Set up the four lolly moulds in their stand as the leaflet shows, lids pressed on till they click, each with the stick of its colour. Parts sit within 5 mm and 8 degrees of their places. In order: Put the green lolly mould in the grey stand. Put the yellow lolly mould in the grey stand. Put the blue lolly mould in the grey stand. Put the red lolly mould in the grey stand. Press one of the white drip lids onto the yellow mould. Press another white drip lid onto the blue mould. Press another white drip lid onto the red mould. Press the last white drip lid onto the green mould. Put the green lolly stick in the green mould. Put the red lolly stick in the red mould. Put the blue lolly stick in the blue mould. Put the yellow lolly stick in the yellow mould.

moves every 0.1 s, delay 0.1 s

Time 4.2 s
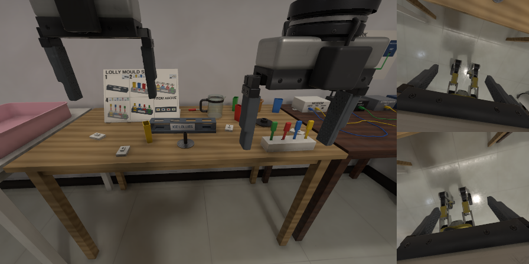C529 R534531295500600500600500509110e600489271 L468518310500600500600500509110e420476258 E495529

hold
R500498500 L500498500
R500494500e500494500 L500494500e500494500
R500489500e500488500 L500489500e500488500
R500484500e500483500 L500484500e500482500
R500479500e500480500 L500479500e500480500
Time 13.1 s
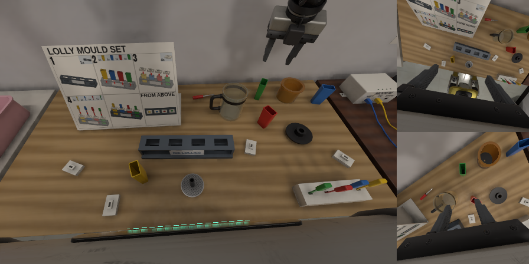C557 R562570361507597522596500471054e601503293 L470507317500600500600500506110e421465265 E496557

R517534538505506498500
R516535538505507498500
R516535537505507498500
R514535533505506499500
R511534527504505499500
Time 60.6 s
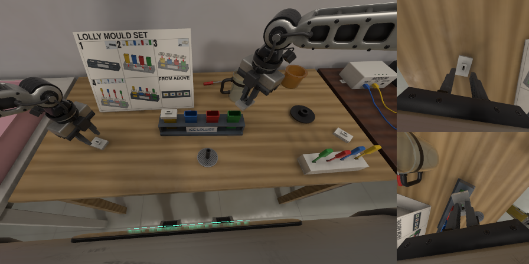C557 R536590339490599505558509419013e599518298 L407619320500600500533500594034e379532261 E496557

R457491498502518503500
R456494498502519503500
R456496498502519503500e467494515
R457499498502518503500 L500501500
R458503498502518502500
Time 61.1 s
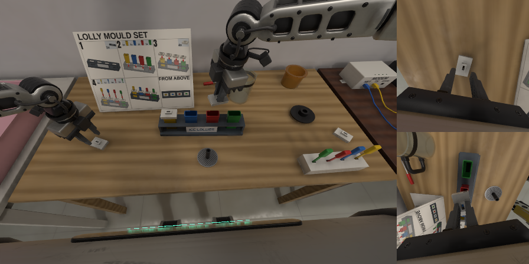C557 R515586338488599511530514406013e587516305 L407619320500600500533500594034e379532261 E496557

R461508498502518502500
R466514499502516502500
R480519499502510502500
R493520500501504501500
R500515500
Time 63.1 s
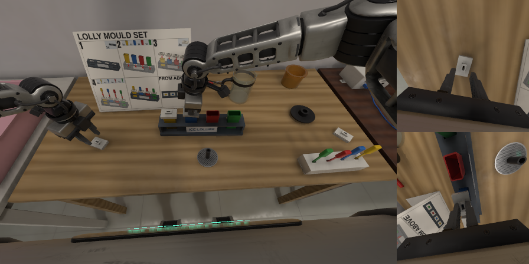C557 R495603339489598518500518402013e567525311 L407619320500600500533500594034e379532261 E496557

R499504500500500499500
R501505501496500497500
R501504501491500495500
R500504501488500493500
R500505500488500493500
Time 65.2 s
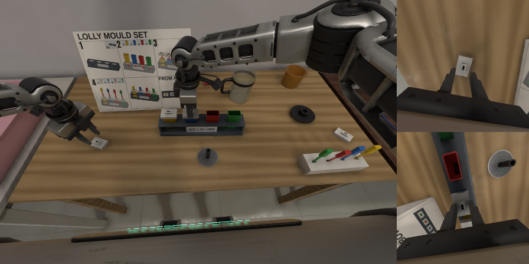C557 R495606339500600500501500400028e558529312 L407619320500600500533500594034e379532261 E496557

R501499500 L500501500
R504488500500501500500 L499507501
R509478500500502500506 L498513501
R526480499500505500500e527481498 L499514500
R544489497500507500500 L499513500
R554495497500508500500 L500511501
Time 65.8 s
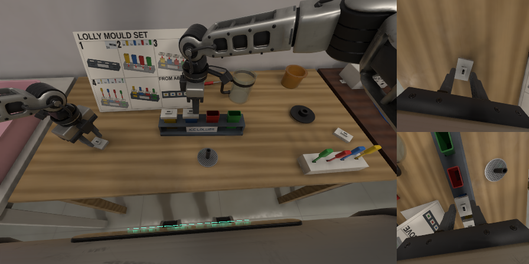C557 R506599339500600500494500400034e569523311 L406625320500600500533500594034e380534263 E496557

R555499496500509500500 L500509500
R554500496499509499500 L500505500
R554501496499509499500 L500502500500500500466
R555502497500509500500 L500500500
R555503497500508500500
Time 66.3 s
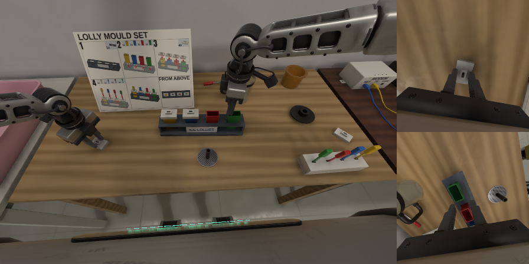C557 R532599337500600500479500402034e589521304 L406628320500600500533500594013e381535264 E496557

R554503496499508500500
R554503496499509500500e533498474
R555503497500509499500
R554504496500508499500 L500498500
R554504496500509500500 L504488500500499500500
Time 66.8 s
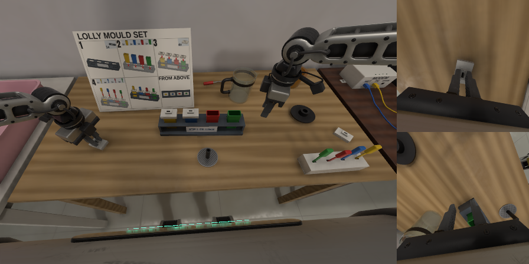C557 R562600335500600500464500407034e610520290 L406627320500600500533500594013e381535264 E496557

R555505496500509500500 L511477499
R555505496500509499500 L525473497501498499500
R554505496500509499500 L539475495502496498500
R554506497500509500500 L547478494502495498500e504493509
R554506497500508500500 L550480495501496498500e507492515
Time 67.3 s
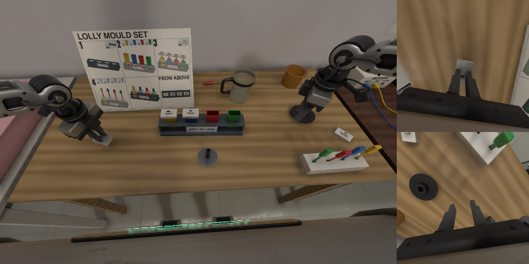C557 R591603333500600500449500414034e622523274 L419615319502600502528497596013e380532263 E496557

R555507496500508500500 L550482497501496498500
R554507496500509499500 L550482498502496498500
R554507497500509499500 L551483500502496498500
R554508497500509500500 L551483502502496498500
R554510497500509500500 L550484504502495497500
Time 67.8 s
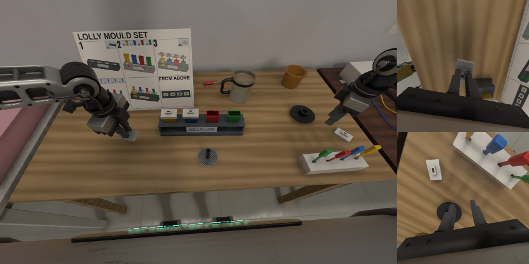C557 R620607331500600500436500423034e627526264 L446606317504600506521493598013e386530273 E496557

R553511496500508500500e499501503 L550484506502495497500e525496529
R549513497500508499500 L550485508502496498500e532496531
R542515498500507499500 L550485510502496498500e535495530
R525520498500505499500 L550486512502496498500
R510522500 L550487514503495498500
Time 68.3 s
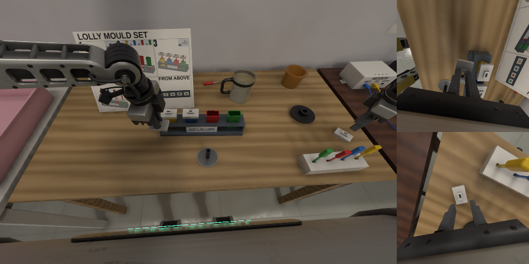C557 R646614329500600500425500434034e626528266 L473597321507599510512489599013e401528289 E496557

R501515501 L549487516503495498500
R499507500 L548488518503496498500
L548489520503496498500
L548491521502496498500
L545495521502496498500
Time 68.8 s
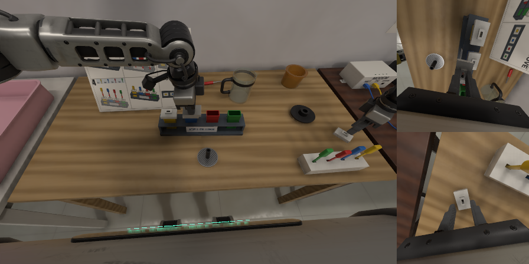C557 R647619329500600500425500434034e624530269 L500591331509598515503485599013e424527301 E496557

L539501519503496499500
L524511512
L509518505
L500515502
L499507500
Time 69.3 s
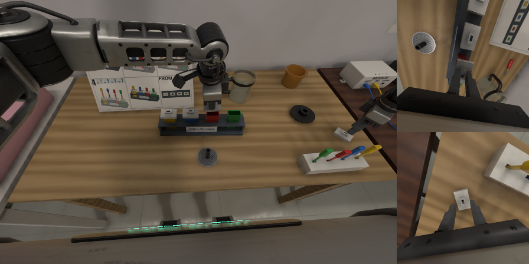C557 R647619329500600500425500434034e625530269 L513595337510598518499482598013e441530304 E496557

L499503500
hold
hold
hold
L501506500500499499500
L501513501
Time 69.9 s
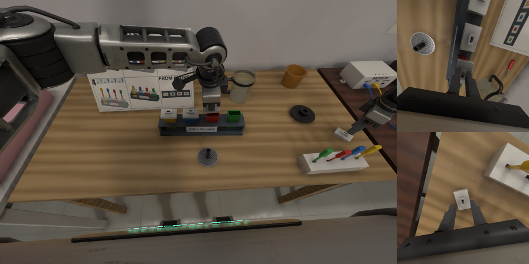C557 R647619329500600500424500434034e625530269 L513596338510598518499482598013e440531304 E496557

L501516501
L501513501
L501509501
L501505502
L502502502
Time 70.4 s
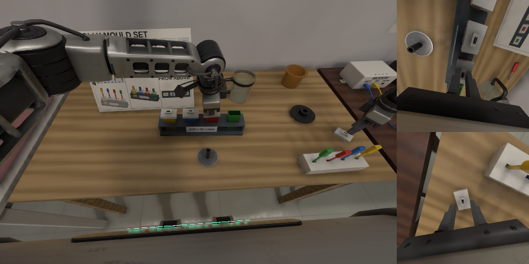C557 R646619329500600500425500434034e625530269 L514602338510598518498482598013e441534304 E496557

L503501503
L503500502
L503500501
L502502500
L501504500499500500500
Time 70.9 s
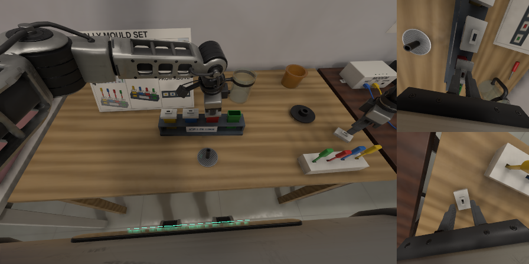C557 R646619329500600500425500434034e625530269 L515603339510598518498482598013e443535304 E496557

L500505501495500502500
L500504501491500505500
L500504500488500507500
L500505500489500507500
L500507500493500504500
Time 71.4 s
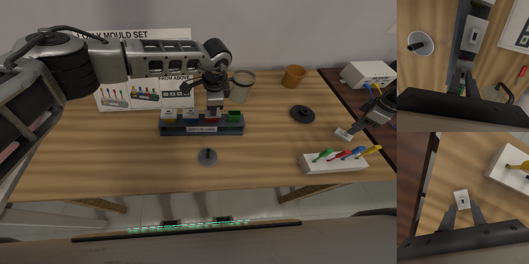C557 R646619329500600500425500434034e625530269 L515605339504600506499494600013e450536304 E496557

L500510500
L499513499
L499516499
hold
L499514499
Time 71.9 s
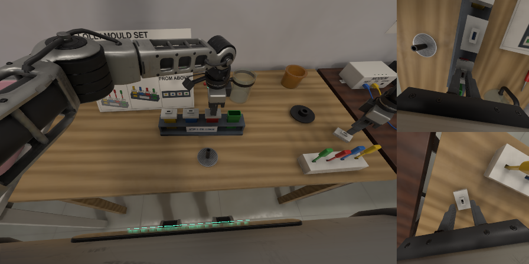C557 R647619330500600500424501434034e625531270 L516606340501600501499499600013e455537304 E496557

L499508499
L499502499
L499501499
hold
hold
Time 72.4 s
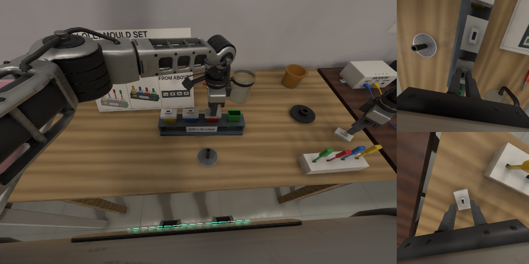C557 R646619329500600500425500434034e624530269 L515605340501600501499499600013e454537303 E496557

hold
L499501500499500501515
hold
hold
hold
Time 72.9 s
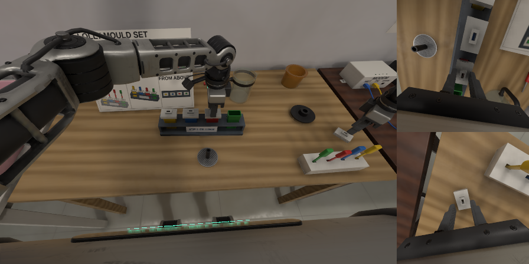C557 R646619329500600500425500434034e625530269 L515606339500600500499500600028e454537303 E496557

R500502500 L500497500
R500510501 L498487500
R499518501 L492477500
R499519500500499501500 L475477501
R500515500 L457483501
R500508500 L448489500
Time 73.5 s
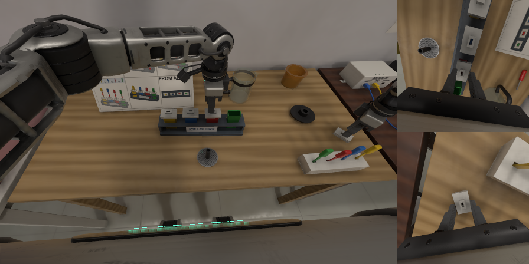C557 R646625329500600500425500434034e623533272 L510598339500600500499500600028e448533304 E496557

R500503500500500500466 L446492500
L446494500
R500500500 L446495500
L446496501
L446496501
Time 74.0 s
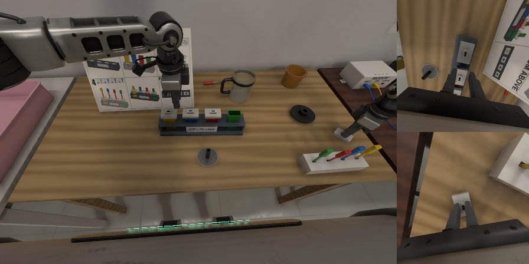C557 R646627329499600500425499434013e622535273 L482594340500600500499500600028e422529300 E496557

L446497500e461492480
R499498500 L445497500
R496488500500499499500 L445498501
R491477501501497499500 L446498501
R476473502502494500500 L446498500
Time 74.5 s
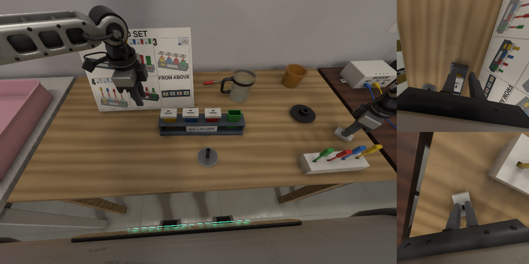C557 R645623329500600500426500433013e624531270 L449592340500600500499500600028e398526287 E496557

R461475503502491500500 L445498500500500500500
R453477504502489500500e506487486 L445498500
R452479504502488500500e505488491 L446499500
R451481504503488500500 L449499501
R451483503503489500500 L454500501
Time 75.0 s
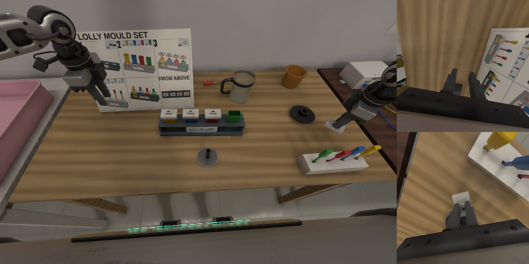C557 R626612331501600504438504422013e627527264 L423591340501600500499500600028e389526277 E496557

R450483503502489500500 L465499500
R450483504502489500500 L476500500
R450484504502489501500 L487500500
R449485504503489501500
R449485504503488501500
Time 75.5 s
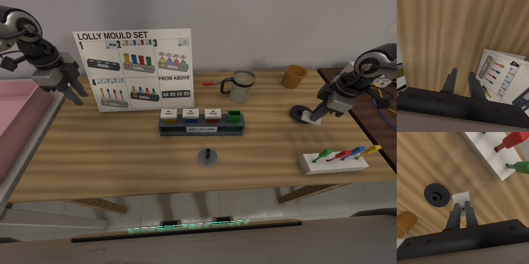C557 R599603333500600509455508411013e626524265 L406591340501600500499500600028e385527272 E496557

R449485504503488501500e489491521
R449486504502489501500
R449486504502489501500
R449487504503489501500
R449488504503489501500
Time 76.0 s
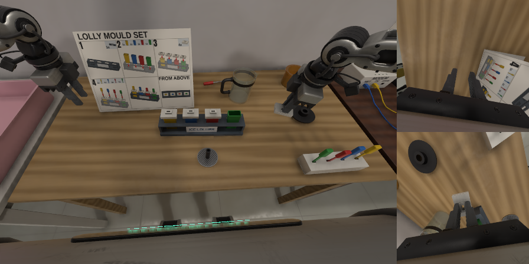C557 R572595335496599514475512404013e621520276 L406591340501600500499500600028e385527272 E496557

R448489503503489501500
R448491503502489502500e476492527
R450496504502489502500e473492527
R456501504502490501500e474496524
R473510502502494501500e482505516
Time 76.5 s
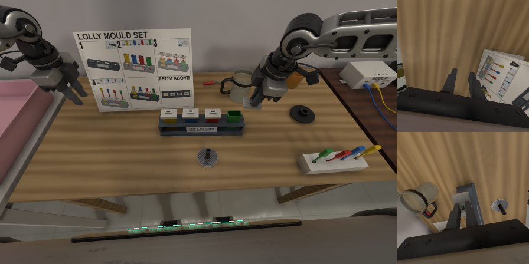C557 R542590337490598517497517402013e605517294 L406591340500600500499500600028e385527272 E496557

R490517500
R499514500
R501507500
hold
hold
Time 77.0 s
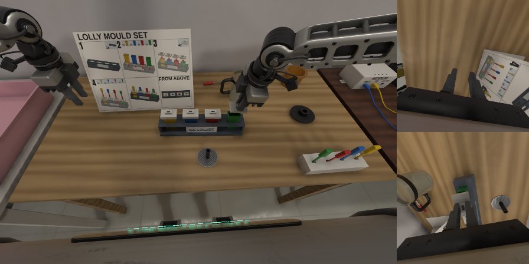C557 R537596337489598518500518402013e603520295 L406591340500600500499500600028e385527272 E496557

R500500500
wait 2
R500507501
R500514502
R500517502
R500514501
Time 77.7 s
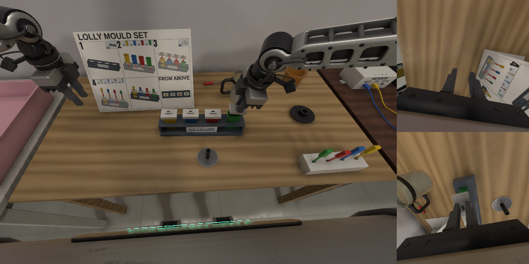C557 R537600338489598518500518402013e603522296 L406591340500600500499500600028e385527272 E496557

R500510501
R500505501
R499502502
R498501503
R497500503
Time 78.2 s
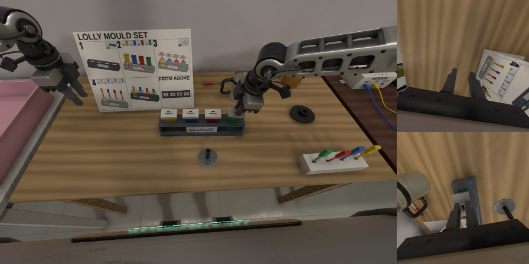C557 R537603339489598518500518402013e602523297 L406591340500600500499500600028e385527272 E496557

R496500501
R497502500
R499504500499500499500
R501505500495500497500
R501504500490500494500
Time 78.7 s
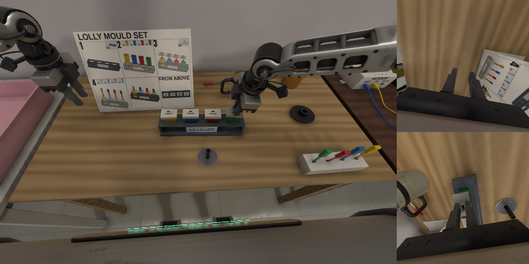C557 R535605339490598517500517401013e599524299 L406591340500600500499500600028e385527272 E496557

R500504501488500493500
R500505501489500494500
R500507500493500496500
R500510500
R500514499
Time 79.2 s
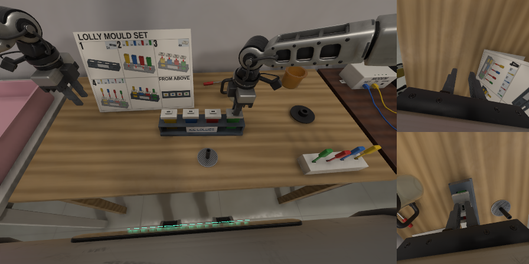C557 R535606340500600500501500400013e592525304 L406591340500600500499500600028e385527272 E496557

R501516499
R501516499
R501515499
R501508499
R501502499
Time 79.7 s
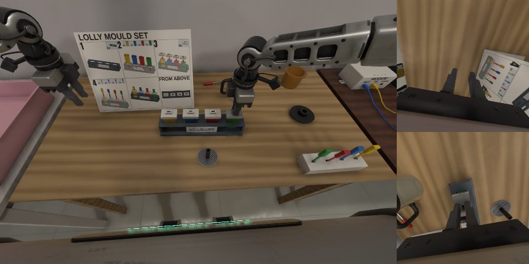C557 R535606340500600500501500400013e592525304 L406591340501600500499500600028e385527272 E496557

R500501499
R500501499
hold
hold
R500501499500500500515
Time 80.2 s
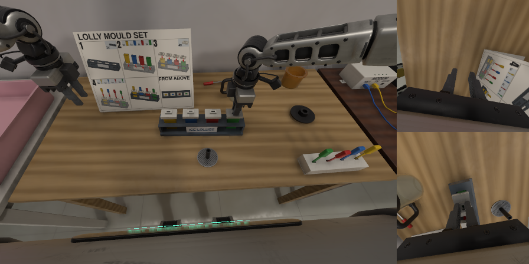C557 R535606340500600500501500400013e592525303 L406591340501600500499500600028e385527272 E496557

hold
hold
hold
R501498500
R502487499e503490498
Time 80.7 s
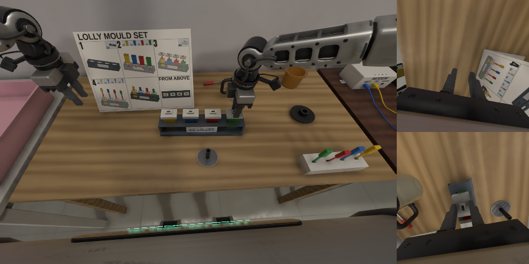C557 R535606339500600500501500400028e592525303 L406591340501600500499500600028e385527272 E496557

R505475497500500500504
R518473488500499500500
R533477479
R542482473500499500500
R544486471499499500500
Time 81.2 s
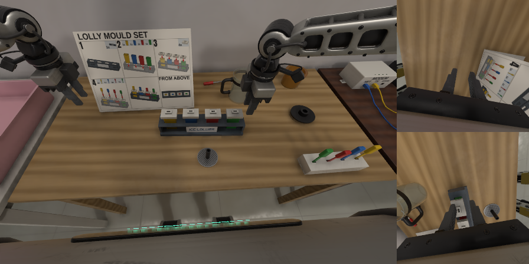C557 R545594333500600501502501400032e601519297 L406591340501600500499500600028e385527272 E496557

R544489471499498500500
R545490471
R545491470
R545493470499499500500
R545495470499498500500
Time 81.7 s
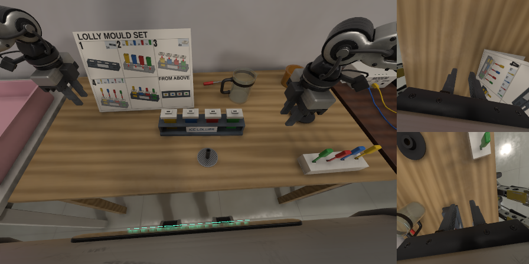C557 R572588316499600500504500400032e625520268 L406591340501600500499500600028e385527272 E496557

R546496471500498499500
R546498471
R544501471499499499500
R538509475499499500500
R529516481e500514464
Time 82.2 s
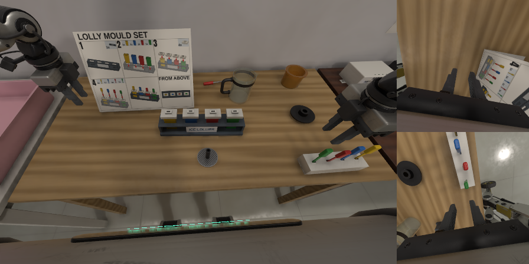C557 R595589301499600500507500400032e632529238 L406591340501600500499500600028e385527272 E496557

R517519490500499499500e499510482 L500500501
R505518497
R500512500
hold
hold
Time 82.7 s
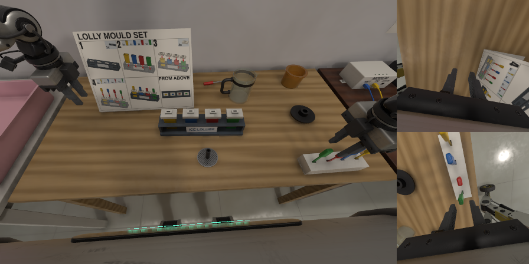C557 R599596298500600500508500400032e632531234 L406591340501600500499500600028e385527272 E496557

hold
R501509500
R501518500
R501522500
R500521500
R500519500
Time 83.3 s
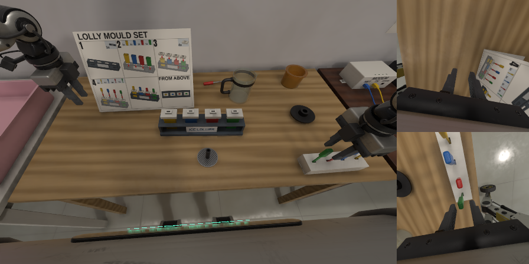C557 R600603298500600500508500400032e632530236 L406591340500600500499500600028e385527272 E496557

R500515500
R500508500
hold
hold
R500500499499500500468
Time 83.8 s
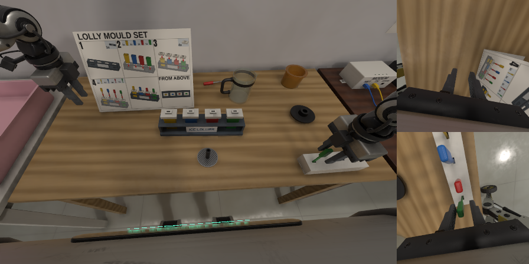C557 R599608298500600500508500400032e632529238 L406591340501600500499500600028e385527272 E496557

hold
hold
R500500500
R500498500
R500487500
R500475500
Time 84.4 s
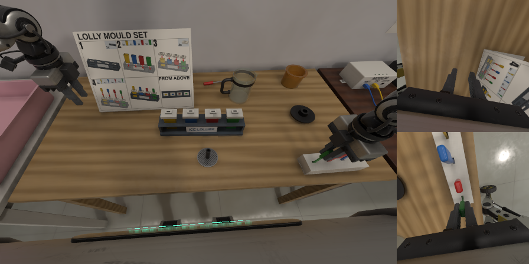C557 R599607298500600499508499400011e632530237 L406591340501600500499500600028e385527272 E496557

R499467501
R496465503500501500500
R484467511
R470471520500501500500
R461476525500501500500
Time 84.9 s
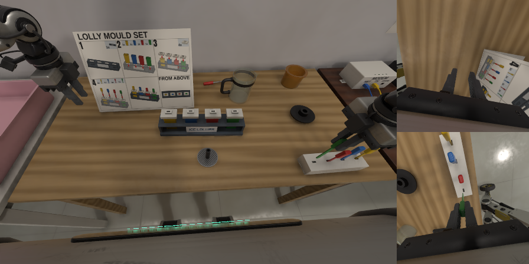C557 R596592300500600500507500400011e632529238 L406591340500600500499500600028e385527272 E496557

R458479527
R458482528500501501500
R457484528500502501500
R456485528
R456486528500501500500
